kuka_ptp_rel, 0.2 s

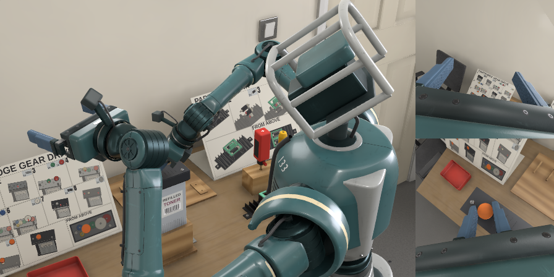R joints 106 41 -109 117 -117 63 73, 510 -116 306, 56 12 -82, 21 -98 0, 28. L joints 70 59 -10 119 -113 77 29, 474 295 679, 95 -30 -11, -30 -95 7, 110. Torso joints 445. Base. Camera -97 1033 1184, 32 -80 -52, -93 -37 0

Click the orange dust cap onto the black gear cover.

R: PTP_REL {A1 -0.17, A2 0.01, A3 -0.06, A4 0.03, A5 -0.30, A6 -0.08, A7 0.16}
R: GRIP(37.8)
L: PTP_REL {A1 -0.05, A2 0.01, A3 0.02, A4 0.01, A5 0.00, A6 -0.02, A7 0.00}
